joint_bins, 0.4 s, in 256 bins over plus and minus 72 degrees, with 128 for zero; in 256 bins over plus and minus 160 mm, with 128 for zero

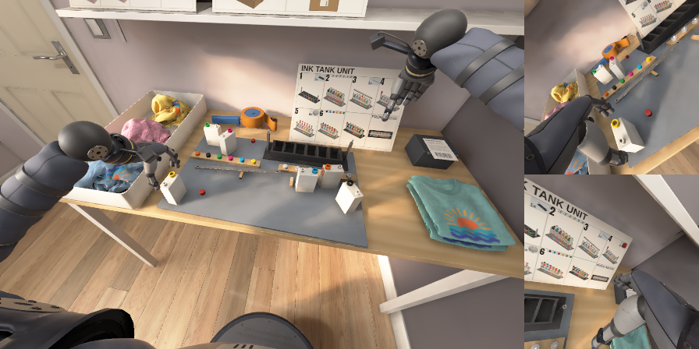R joints 97 34 -80 71 -122 88 -119, 701 -259 252, 0 0 -100, 89 -46 0, 96, tips 15 -12 123, 21 106 124, 4 106 125, -13 107 122, -28 104 102. L joints 7 65 4 127 58 -81 28, 455 354 120, 0 0 -100, -100 8 0, 74, tips 15 -2 125, 24 -91 125, 6 -91 125, -10 -40 66, -21 -39 60. Torso joints 629. Base. Head 10 48. Camera 128 14 540, 66 12 -74, 17 -98 0

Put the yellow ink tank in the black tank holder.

128 128 128 128 128 128 128 255 128 128 128 128 128 128 128 128 128 128 128 128 128 128 128 119 125 129 127 122 135 125 198 128 128 128 128 128 128 128 128 128 128 128 128 128 128 128 128 128 128 128 128 128
